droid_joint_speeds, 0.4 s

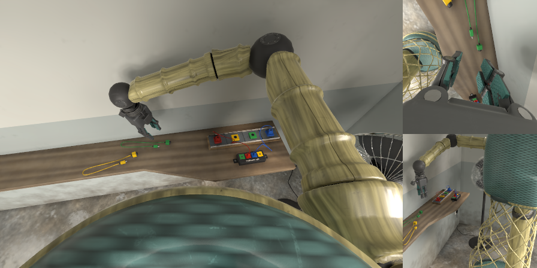R joints 92 -1 72 95 87 84 35, 603 235 196, 7 -19 -98, 87 -47 16, 43. Torso joints 812. Head 1 55. Camera 123 2 850, 58 1 -81, 2 -100 0

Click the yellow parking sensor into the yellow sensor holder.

[-0.22, -0.49, -0.02, -0.61, 0.02, 0.19, -1.20, 0.62, -0.003, 0.00, 0.00]
